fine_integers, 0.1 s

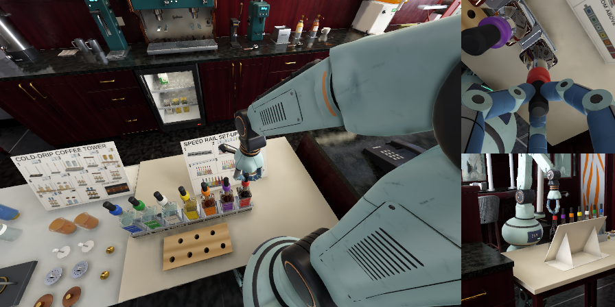R 290 7 1055, 0 0 -100, 22 -98 0, 11, tips 0 -12 145, 12 5 144, -13 7 145. Base. Camera 40 179 1552, 58 -26 -77, -41 -91 0
29020,698,105479,-31197,-3494,20,1051,0,-1216,14515,1164,484,14409,-1324,707,14500,0,0,0

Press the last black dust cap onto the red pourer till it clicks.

28978,607,105979,-31193,-3512,39,1869,0,1193,13017,-1769,-1029,12167,1790,-1003,12126,-20,15,0
